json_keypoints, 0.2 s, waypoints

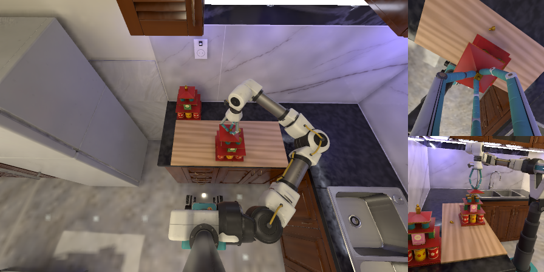R 501 -143 325, -1 1 -100, 1 -100 -1, 12, tips 0 -7 198, 13 8 199, -12 8 199. Base. Camera 42 -6 1131, 46 1 -89, 2 -100 0
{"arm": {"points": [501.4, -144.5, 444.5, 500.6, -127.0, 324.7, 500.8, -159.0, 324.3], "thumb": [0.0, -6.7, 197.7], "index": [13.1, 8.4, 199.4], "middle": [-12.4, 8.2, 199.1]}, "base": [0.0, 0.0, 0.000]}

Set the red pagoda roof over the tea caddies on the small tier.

{"arm": {"points": [513.8, -180.7, 431.8, 513.2, -169.9, 311.8, 513.3, -189.9, 311.7], "thumb": [0.0, -0.8, 195.7], "index": [-4.9, 3.0, 193.2], "middle": [4.5, 3.9, 193.1]}, "base": [0.0, 0.1, 0.000]}
